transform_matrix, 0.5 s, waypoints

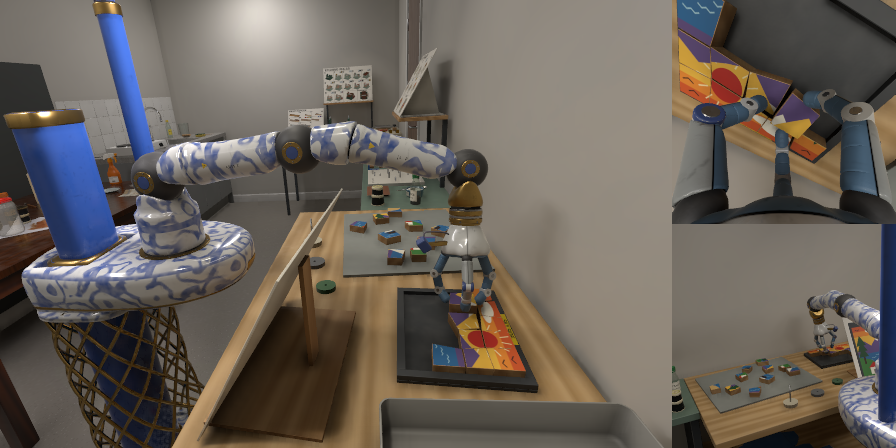R 706 -144 52, -2 -24 -97, 15 96 -24, 48, tips 0 -30 145, 31 15 146, -29 13 145. Base. Camera 525 -754 448, -9 93 -35, 100 7 -6
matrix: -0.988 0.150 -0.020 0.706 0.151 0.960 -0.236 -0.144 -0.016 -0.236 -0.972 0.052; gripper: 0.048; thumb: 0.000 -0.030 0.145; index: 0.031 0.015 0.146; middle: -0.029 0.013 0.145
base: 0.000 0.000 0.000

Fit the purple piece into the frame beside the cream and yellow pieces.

matrix: -0.978 0.180 0.102 0.709 0.147 0.952 -0.269 -0.147 -0.145 -0.248 -0.958 0.043; gripper: 0.033; thumb: 0.000 -0.031 0.145; index: 0.023 0.013 0.144; middle: -0.022 0.012 0.144
